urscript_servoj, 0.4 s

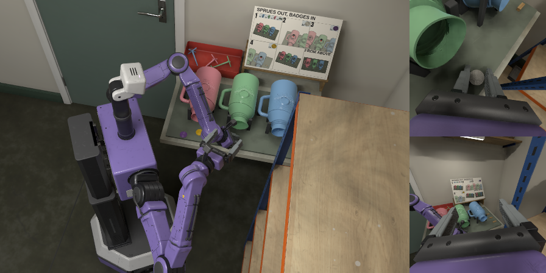R joints 150 97 87 138 90 56 -3, 380 -215 481, 81 59 -7, 59 -78 20, 94. L joints 106 15 58 105 27 77 87, 560 12 30, 71 1 -70, 1 -100 0, 35. Torso joints 639. Base. Camera -5 -954 1777, 20 50 -84, 95 -32 4
servoj([2.6191, 1.6921, 1.5205, 2.4169, 1.5665, 0.9760, -0.0503]) # right
rq_move(0) # right
servoj([1.8526, 0.2634, 1.0199, 1.8372, 0.4670, 1.3499, 1.5119]) # left
rq_move(161) # left
set_torso([0.639])
set_base([0.000, 0.000, 0.0000])

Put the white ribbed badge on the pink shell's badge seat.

servoj([2.6216, 1.6932, 1.5233, 2.4175, 1.5683, 0.9794, -0.0509]) # right
servoj([1.9514, 0.2752, 1.0498, 1.9431, 0.5267, 1.5026, 1.5358]) # left
rq_move(188) # left
set_base([0.000, 0.000, -0.0002])
